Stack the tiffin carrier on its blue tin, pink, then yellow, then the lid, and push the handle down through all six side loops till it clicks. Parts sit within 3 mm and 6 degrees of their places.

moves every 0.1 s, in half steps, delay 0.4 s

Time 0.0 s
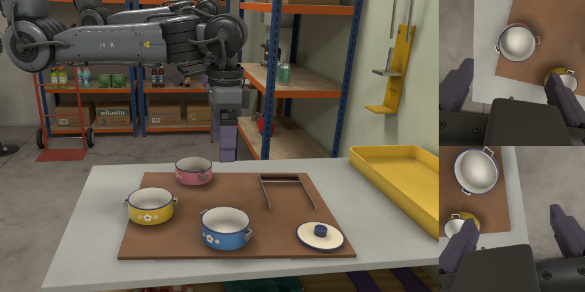C521 R505565418500600500515500401094e416518431 L493559528500600500515500401094e406516549

hold
B505501504
B516504513
B531508526
B544512536
B551514542
B552515543
B548513540
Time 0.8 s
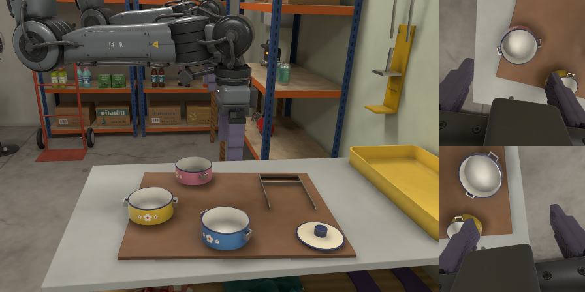C521 R514565425500600500519500402094e425518435 L498559535500600500519500402094e410516553

B539510532
B525507521
B510503509
hold
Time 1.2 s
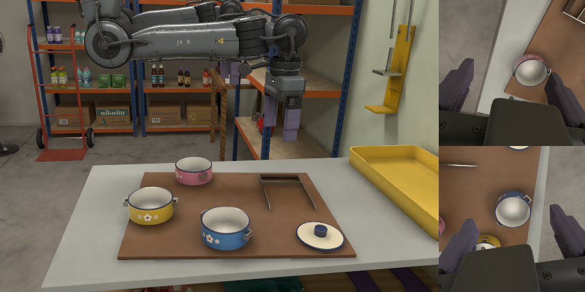C521 R543565453500600500532500405094e453518451 L513558560500600500532500405094e423516566

hold
hold
hold
hold
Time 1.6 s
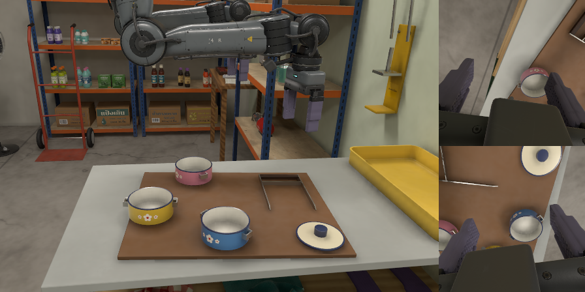C521 R551565463500600500536500407094e461518457 L516559568500600500536500407094e427516570

hold
R486508514500492500460
R469516531500480500460
R448528550500468500460
R434536566500458500460
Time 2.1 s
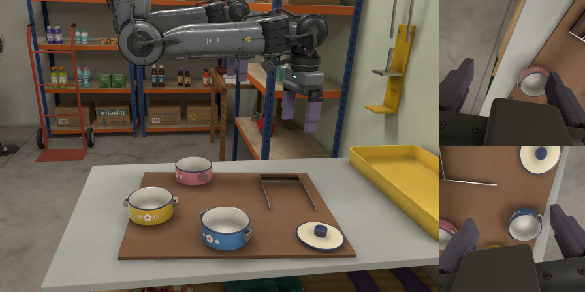C521 R551565462500600500535500407094e461518457 L516559568500600500535500406094e426516570

R425542577500454500469
R423542579500450500500
R423544577500450500500
R423544579502450500500
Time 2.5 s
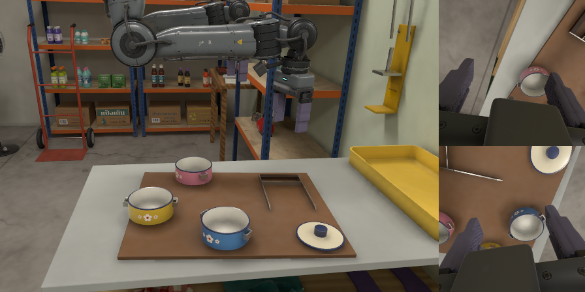C521 R542569470500600500552500415068e451519457 L516559568500600500535500406094e426516570

R423542579502450500500
R423542579500450500500
R424542575500452500500
R430538570502456502500
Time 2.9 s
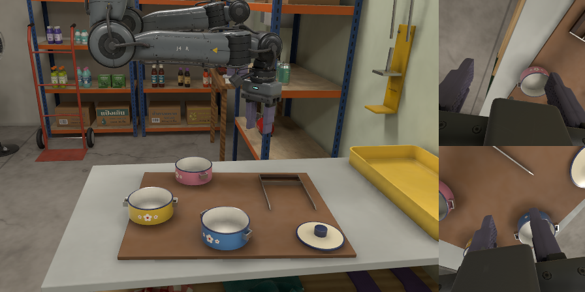C521 R527578485500600499577499436045e442519454 L516559568500600500535500406094e426516570

R440532560502462502500
R452526550500470500500
R465518535500478500500
R479512523502486500500
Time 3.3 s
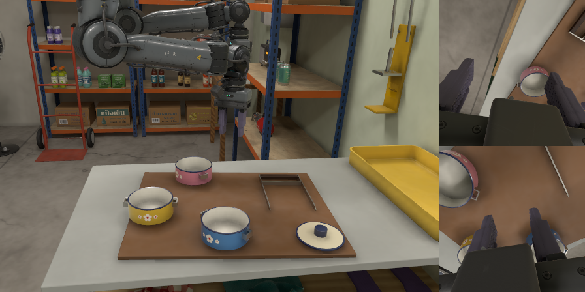C521 R510587503501600499595499470045e439518448 L516559568500600500535500406094e426516570

R490506510502492500500
hold
hold
R500500502
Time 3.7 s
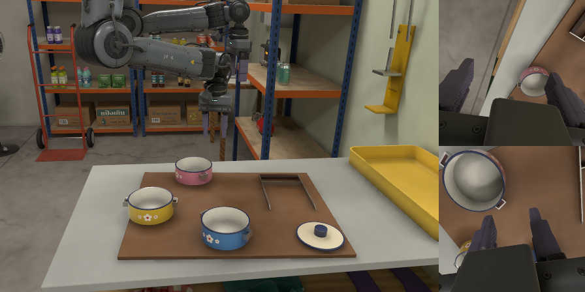C521 R498593514500600500600500495045e443518446 L516559568500600500535500406094e426516570

L500502500
R500510500e500510502 L500510500e500510500
R500526500e500528502 L500526500e500528500
R500540500e500540502 L498540500e500540500
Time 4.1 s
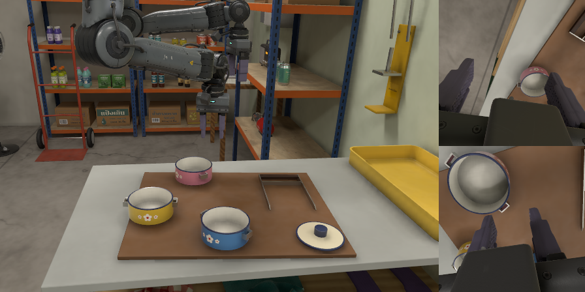C521 R498594515500600500600500497045e443518446 L516559568500600500535500406094e426516570

R500544500e500542502 L500544500e500542500
R500540500e500540502 L500540500e500540500
R500528500e498534500 L500528500e500534500
hold
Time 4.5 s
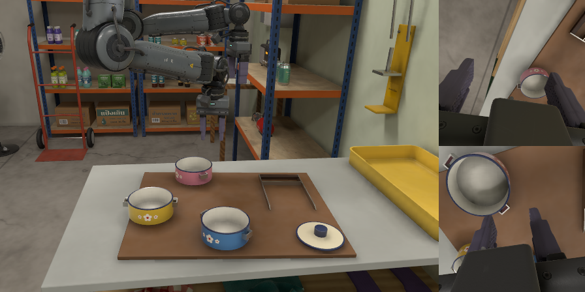C521 R497597515500600500600500497045e443521447 L516562568500600500535500406094e426519570

hold
hold
hold
hold
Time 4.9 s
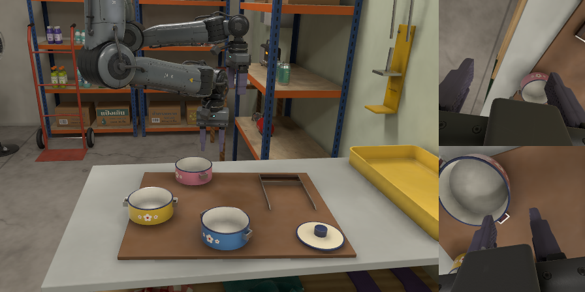C521 R497606515500600500600500497045e442530447 L516570568500600500535500406094e426528570

R498524510
R499548520
R499566522
R499572520498500500460
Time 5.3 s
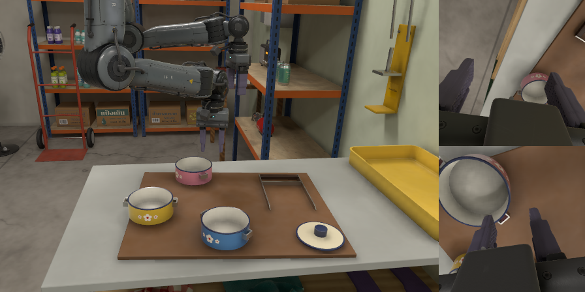C521 R497606515500600500600500497045e442530447 L516570568500600500535500406094e426527570

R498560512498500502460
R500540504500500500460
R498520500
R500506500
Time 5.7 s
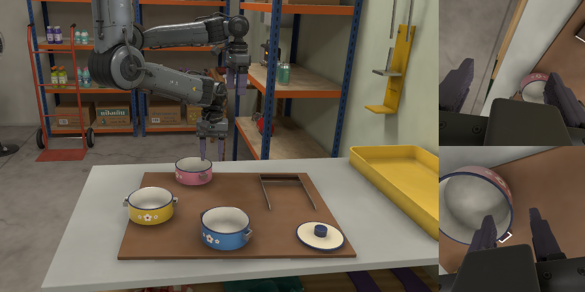C521 R497619520500600499600500497045e449530451 L516570568500600500535500406094e426527570

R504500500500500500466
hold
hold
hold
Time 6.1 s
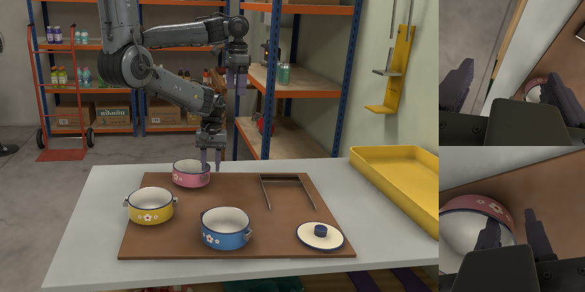C521 R496625520500600499600500497020e451531453 L516570568500600500535500406094e426527570

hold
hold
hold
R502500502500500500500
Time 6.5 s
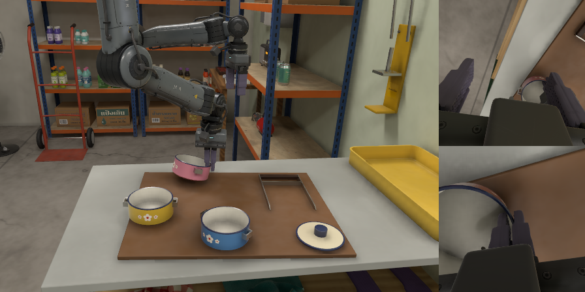C521 R496624520498600499600502498007e450531454 L516570568500600500535500406094e426527570

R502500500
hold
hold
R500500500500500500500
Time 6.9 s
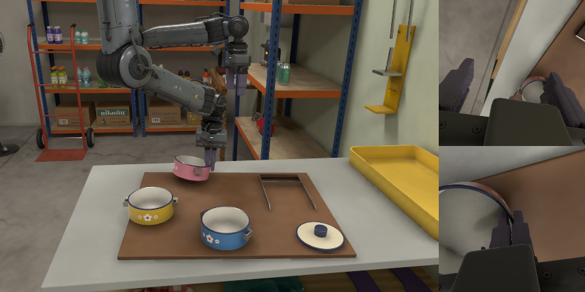C521 R496624520497600500600503499004e450531454 L516570568500600500535500406094e426527570

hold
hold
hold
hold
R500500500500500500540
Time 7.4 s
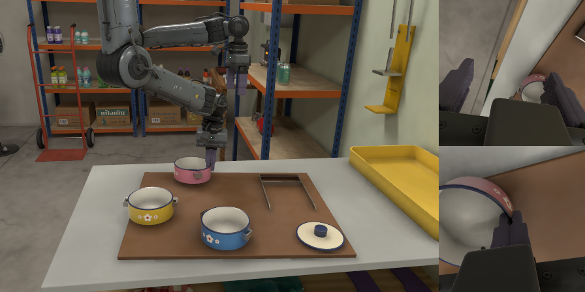C521 R496624520497600500600503499004e450531454 L516570568500600500535500406094e426528570

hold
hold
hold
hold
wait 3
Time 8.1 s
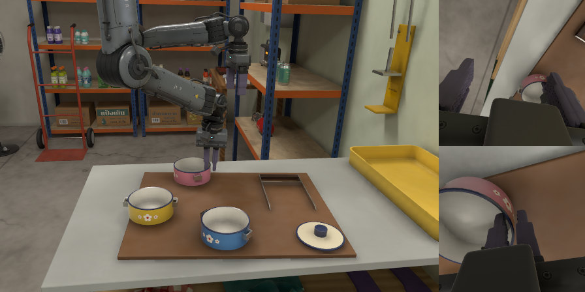C521 R496624520497600500600503499030e450531454 L516570568500600500535500406094e426527570

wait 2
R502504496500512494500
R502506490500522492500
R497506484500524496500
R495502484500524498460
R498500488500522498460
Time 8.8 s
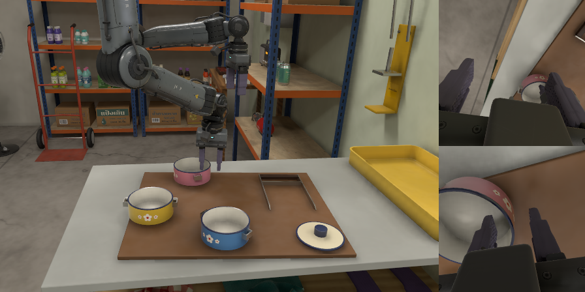C521 R496624520497600500600503499044e450531454 L516570568500600500535500406094e426527570

R498502490500514500460
R500502496500506500500
R500500500500502500470
hold
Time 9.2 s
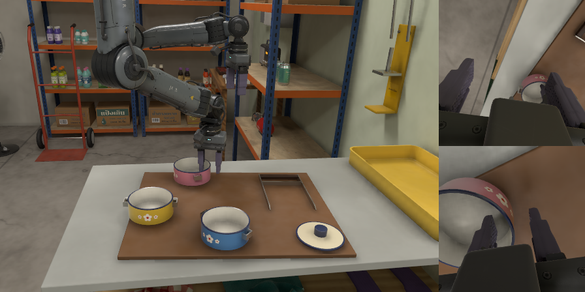C521 R496625517501600500598499479044e447531451 L516570568500600500535500406094e426527570

hold
hold
hold
R502480494
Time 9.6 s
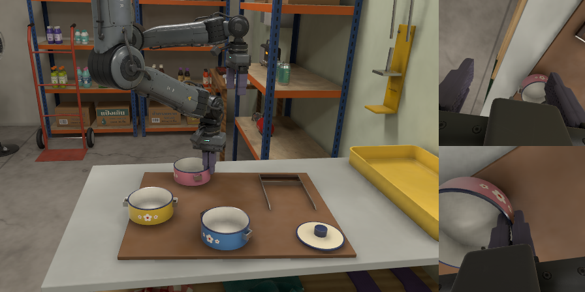C521 R496625516501600500597499475005e446530451 L516570568500600500535500406094e426527570

R505458482500498500500
R518452451500492500500
R529452421500484502500
R537454401500480502500
R538460395500480500500
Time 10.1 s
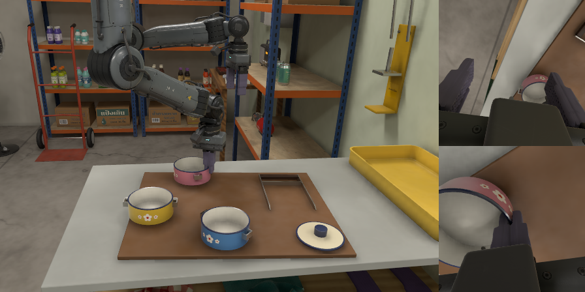C521 R496623516501600500597499475004e446530450 L516570568500600500535500406094e426528570

R538466393500478500500
R540470393498476500500
R542478389498474500500
R542488389500474500500
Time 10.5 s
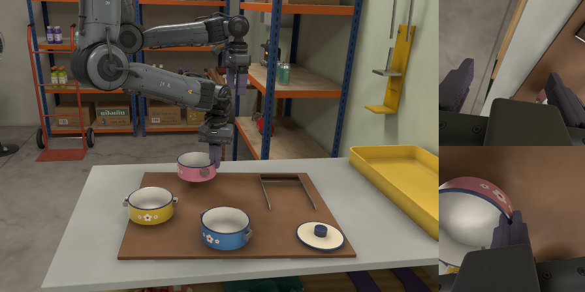C521 R503611497501600500599499487004e437529440 L516570568500600500535500406094e426527570

R540496391500474500500
R539500399500474500500
R535506413498478500500e530502493
R528510429498482502500
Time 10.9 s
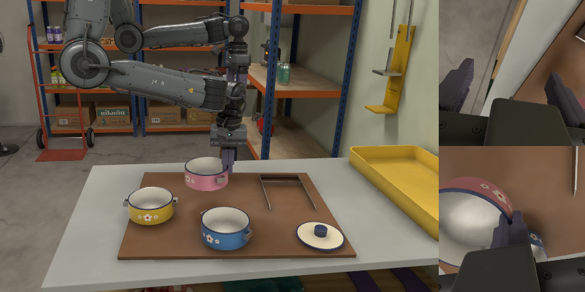C521 R511606476501600500600499504004e433528441 L516570568500600500535500406094e426527570

R518510449500488500500
R513508466500494500500
R505504484
hold
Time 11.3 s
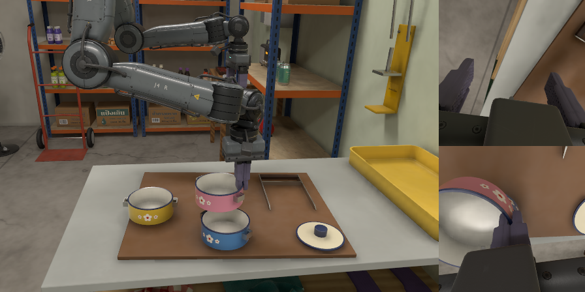C521 R520607452501600500597499525004e439529440 L516570568500600500535500406094e426528570

R500500500
hold
R500502500
R502510502
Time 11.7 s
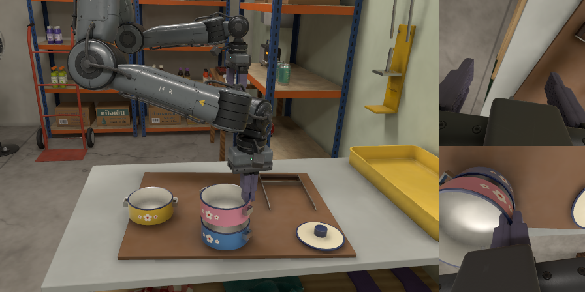C521 R522608446501600501596499529004e441528438 L516570568500600500535500406094e426527570

R502520504500498500500
R500522502
R498520500498498500536
R500512500
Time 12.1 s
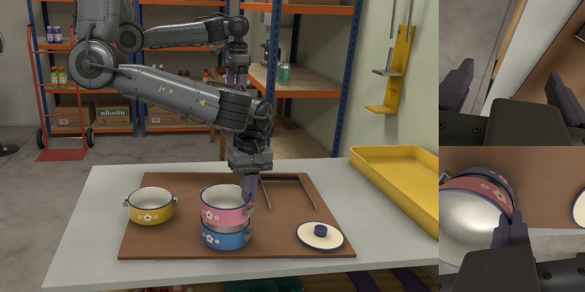C521 R522608446501600500596499529004e441528438 L516570568500600500535500406094e426527570

hold
hold
R500502500
hold
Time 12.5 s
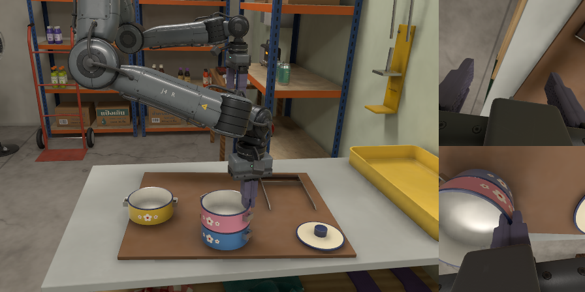C521 R522613446501600500595499530004e442528434 L516570568500600500535500406094e426527570

hold
hold
hold
R500480500
